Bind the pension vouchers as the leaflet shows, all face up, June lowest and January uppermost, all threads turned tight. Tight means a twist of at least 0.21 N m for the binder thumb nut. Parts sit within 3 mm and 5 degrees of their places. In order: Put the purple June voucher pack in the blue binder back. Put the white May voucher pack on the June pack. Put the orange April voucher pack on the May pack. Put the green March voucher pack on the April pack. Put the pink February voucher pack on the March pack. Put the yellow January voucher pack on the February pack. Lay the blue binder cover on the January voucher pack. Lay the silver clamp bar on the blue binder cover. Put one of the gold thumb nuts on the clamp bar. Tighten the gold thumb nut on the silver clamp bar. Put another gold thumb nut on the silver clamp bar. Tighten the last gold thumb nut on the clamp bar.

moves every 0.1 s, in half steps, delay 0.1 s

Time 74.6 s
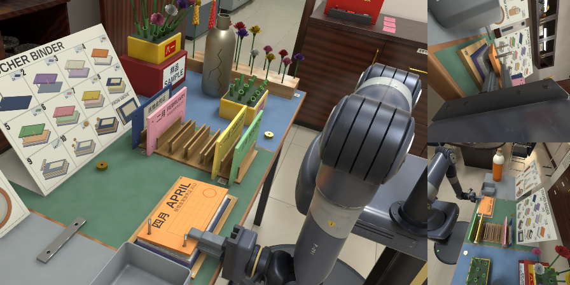C536 R500651374408504540497400502013e551564345

R531498515
R552492525497502501500
R561480531490510504500
R554468537479522509500
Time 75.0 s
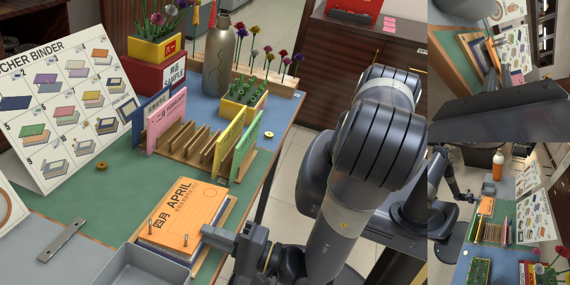C536 R509649378409504542498400506014e558563342

R539462542470534516500
R525462545462544519500
R522466548459548520500
R521470549461548523503
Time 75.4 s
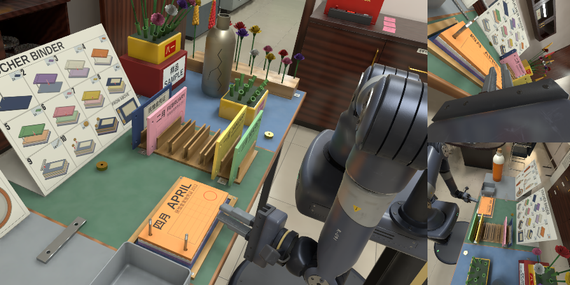C536 R517641388425507566517406530014e559552345

R519472549462548524500
R518474551462550524500
R517476550463550522500
R513474548463548522504
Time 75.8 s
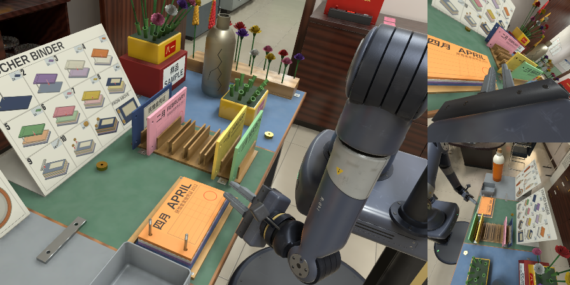C536 R521635398451518585546422543017e554540354

R510474549463548522500
R510474551463550522500
R508474551465548523500
R506474550462548524505
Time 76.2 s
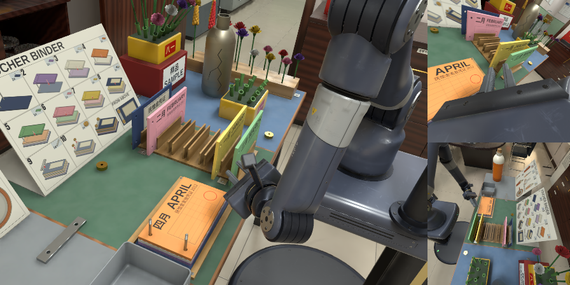C536 R522629409480537591574445539021e549525371

R505476545461548523500
R507478542461548521500
R508482538463548522500
R510482534462548524504
